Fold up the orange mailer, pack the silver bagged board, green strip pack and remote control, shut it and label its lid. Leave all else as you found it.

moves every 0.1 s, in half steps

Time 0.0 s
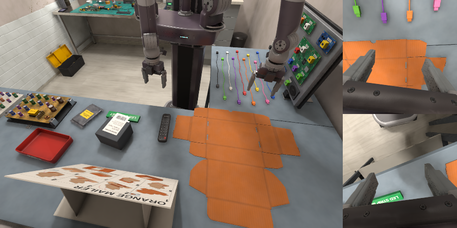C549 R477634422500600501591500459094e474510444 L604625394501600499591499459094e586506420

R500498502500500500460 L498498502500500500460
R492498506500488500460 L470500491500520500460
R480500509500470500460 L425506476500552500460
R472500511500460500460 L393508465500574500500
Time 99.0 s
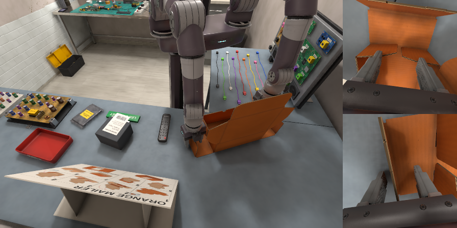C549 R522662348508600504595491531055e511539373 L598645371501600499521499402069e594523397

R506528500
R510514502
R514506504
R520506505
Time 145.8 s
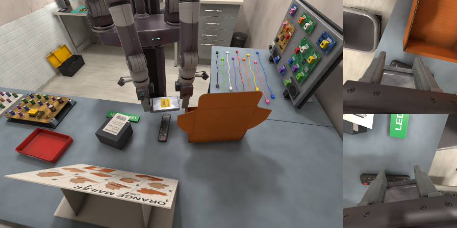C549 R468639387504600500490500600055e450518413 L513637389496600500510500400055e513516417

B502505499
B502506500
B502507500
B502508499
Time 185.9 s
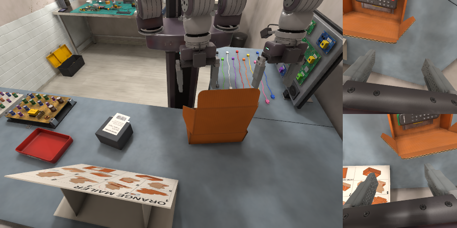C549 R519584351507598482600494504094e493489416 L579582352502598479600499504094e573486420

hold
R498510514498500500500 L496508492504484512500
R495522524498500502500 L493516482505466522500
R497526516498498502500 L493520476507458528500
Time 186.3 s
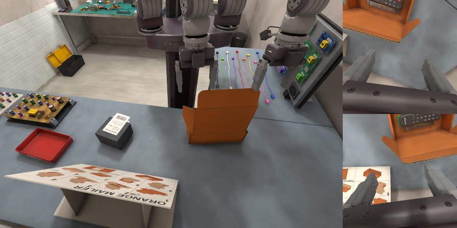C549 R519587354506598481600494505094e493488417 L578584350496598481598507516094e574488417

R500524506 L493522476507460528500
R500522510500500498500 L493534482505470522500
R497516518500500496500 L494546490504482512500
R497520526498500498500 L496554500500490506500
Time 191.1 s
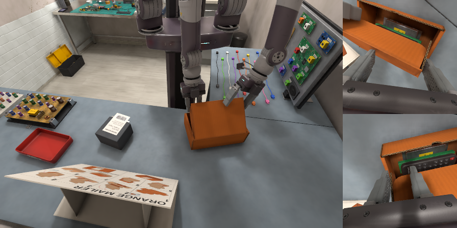C549 R523635375510598481599492514040e507510403 L566624369462591482589541519094e582506404

R502506506498500498500 L496508510500504502500
hold
hold
R500516504498500498500 L494516508500508502500
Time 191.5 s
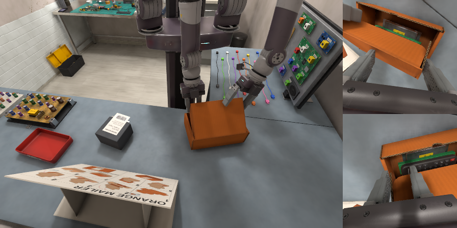C549 R523635376511597480599492514040e508511403 L565625370462591482589541517094e583507403

R500534506 L492532514500516502500
R500536506496498498500 L491536516506520502500
R502526506 L491534516512520498500
R500516510498500498500 L493530516517516485500
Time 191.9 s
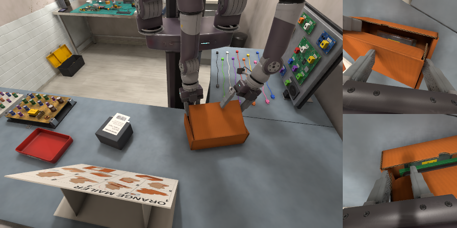C549 R522643377512597478599492515041e510518401 L565632373462592493592539507094e583513399

R500506514 L496524514517512475500
R497498526502500498500 L495526516515508466500
R497496536506498500500 L498530514513504462500
R497486542508498502500 L498538514515496458500
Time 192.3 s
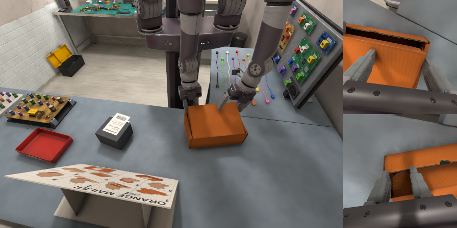C549 R521643383511598481599492515040e511518401 L564636376483598507598517507094e575514396

R493474538508496502500 L500534510515492454500
R468470511500480506500 L500526510509490464500
R443472478494462510500 L500524506503490476500
R431474462492454512500 L500520504
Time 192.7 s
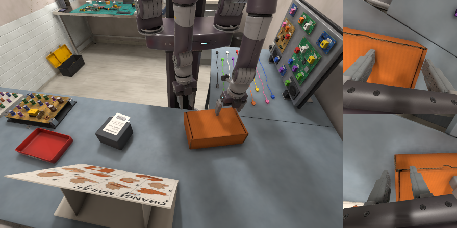C549 R513637383509598482594498534040e506512402 L564642377504599513599494514094e564519393

R429474458490450514500 L500514502
R429474458489450516500 L500508500500500498500
R429474460489450518500 L500500500
R431474460491450518500 L500484500
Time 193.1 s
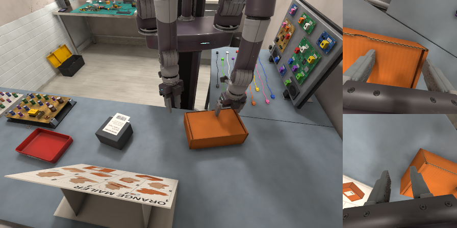C549 R498632374506597477574510566040e493508400 L564643377505599513599494514094e564521392

R435476462493454520500 L500470500
R457484477496470514500 L500474502
hold
hold
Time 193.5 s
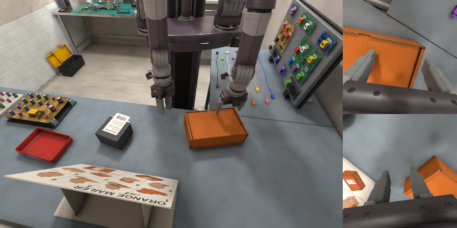C549 R491630369504597476560517578040e486505399 L564639377505599513599493514094e563517394

hold
hold
hold
hold
R502498502 L502498502
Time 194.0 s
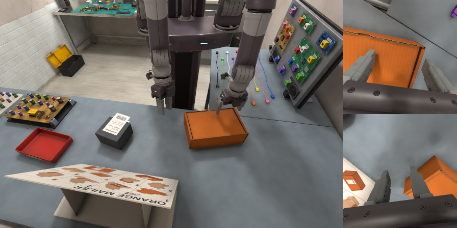C549 R491630369503597476561517578040e486506399 L564639377505599513599493514094e563517394

hold
hold
hold
R452512514482492507492 L498478500498532510460
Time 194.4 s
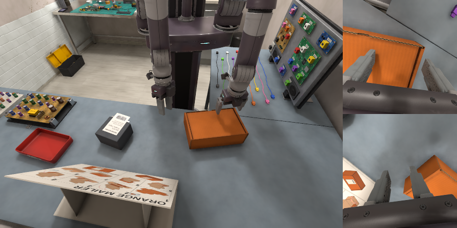C549 R490630369503597474560519578040e487506399 L565639377505599513599494511094e564517394

R405524529462484515500 L498458496493566520460
R389522538453482519500e429556464 L508458490489574524460e514476514
R393514541455482521500 L519470483489572522460e540480511
R399508543455482521500 L531482471485570520460e546492505
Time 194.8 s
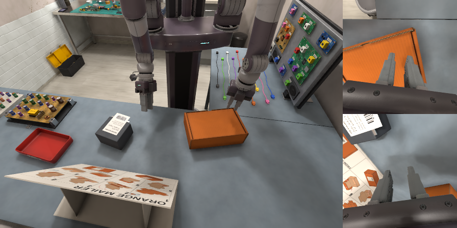C549 R467634377497584445544550574032e471516393 L567631374493600505590508458012e570510398

R402502547453484521500 L537490465483568519478e548500502
R406496553453484521500 L537492467481568515500e546504499
R410490561455482521500 L537490469478568513500
R416486567455484519500 L537490467474566511500
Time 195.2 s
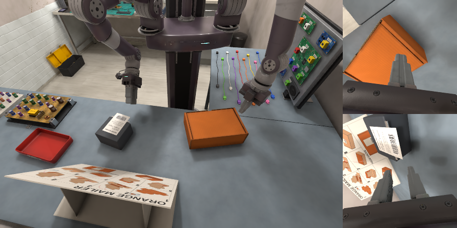C549 R448633388496561421527577558032e432537402 L576629366482598496557507418000e580510398

R426482568457486517500 L537490467474566509500
R454484547472490513500 L537490467472566507500
R485492520 L539492467470564505500
L529496477480542501500
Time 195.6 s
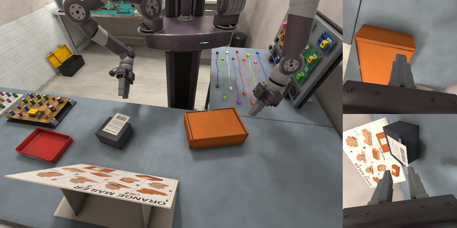C549 R440631395497546411518587545032e408546431 L584627359474596487515490402000e589512399

L512500490492516500500
R500498502498500500500
hold
hold
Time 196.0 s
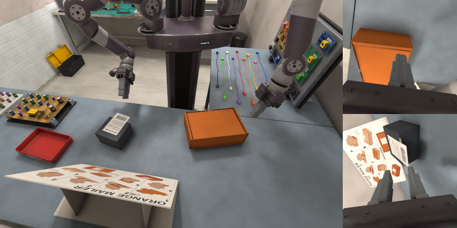C549 R440631395497546411518588544032e408547432 L584627358474596486511488401000e589512399

hold
hold
R502498500
R502498500 L502500502
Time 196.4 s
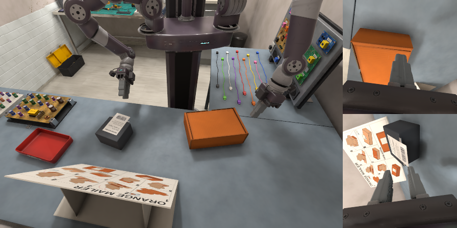C549 R441631395497546411518588544032e408547432 L584627358474596486511489401000e589512399

hold
hold
R499536482482488501500
R497570464466476503500
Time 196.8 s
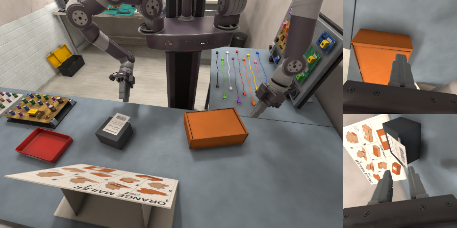C549 R441636392502537407515592537032e407552432 L584628358474596486511489401000e590512399

R497566456466474503500
R497546454474478503500
R500524452486488502500
R499510454
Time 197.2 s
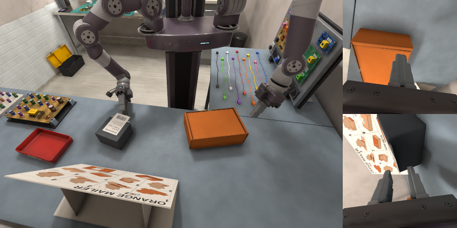C549 R440645381514522404510597524032e410568428 L584627358474596486511489401000e589512399

R499500462
R499498474
R498498488
hold
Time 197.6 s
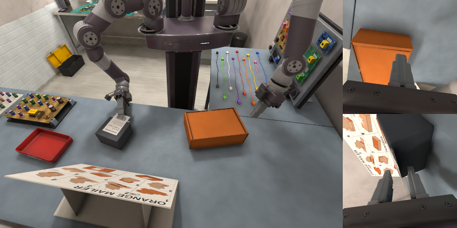C549 R440646376514522404510597524032e413567421 L584628358474596486511489401000e590512399

hold
hold
R502498500
hold
R500498502500500500468
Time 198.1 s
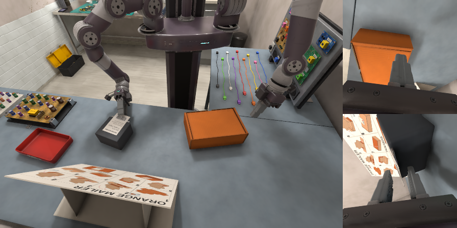C549 R440646376514523404510597524032e414567421 L584628358474596486511489401000e590512399

hold
hold
hold
R502506504
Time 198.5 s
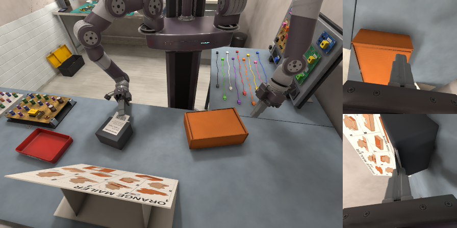C549 R439644376514520403510597522000e413567421 L584628358474596486511489401000e590513399

R504498506
R506482514
R509456522
R513432534504500500500
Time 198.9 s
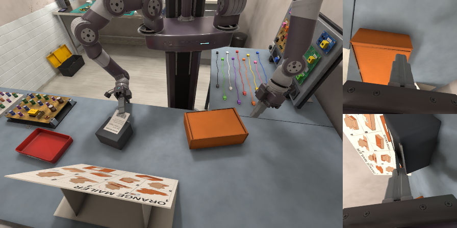C549 R440640378514522403510597524000e412562422 L584628358474596486511489401000e589512399

R519418543508500498500
R547430530508496496500
R594462499504486496500e540482439
R625488476500480498500e582518391
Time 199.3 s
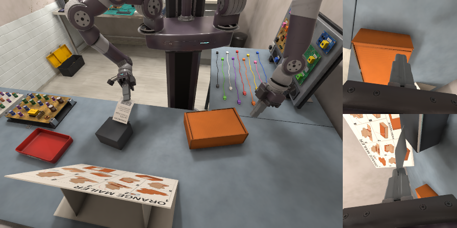C549 R451627383518527405511595529000e414550420 L584627359474596486511489401000e590512399

R633496472498480500500
R635496476498480500500
R637496480498480500500
R633496484498482498500
